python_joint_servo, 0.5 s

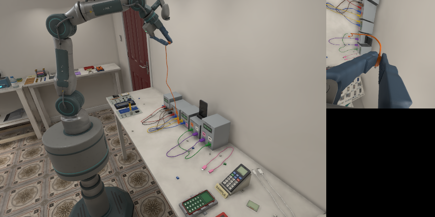R joints 27 5 78 15 62 65, 576 -212 624, 62 -5 -79, 78 -7 62, 9. Torso joints 224. Base. Camera 39 -1109 776, 42 78 -47, 87 -49 -5
arm.servo_j([0.471, 0.079, 1.359, 0.265, 1.085, 1.140])
arm.gripper.move(0.009)
torso.move(0.224)
base.move(0.000, 0.000, 0.000)

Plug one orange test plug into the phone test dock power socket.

arm.servo_j([0.476, 0.083, 1.356, 0.269, 1.087, 1.136])
arm.gripper.move(0.004)
